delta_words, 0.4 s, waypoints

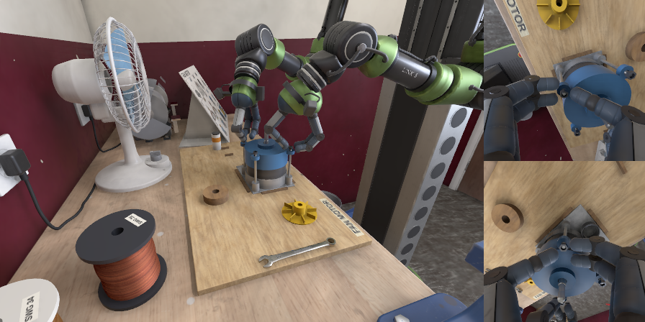R 3 208 547, -2 100 -5, 36 6 93, 14, tips 0 -16 130, 12 15 131, -12 15 131. L 107 211 484, -11 99 0, -99 -11 7, 13, tips 0 16 129, 12 -14 130, -12 -15 131. Base. Camera 322, -2 44 90, 100 3 0

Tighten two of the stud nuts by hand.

R right 2 down 1 away 3 ccw 21 close 7t500506497i500496498m500496498 L right 0 open 1t500500500i500500500m500500500 B500500500
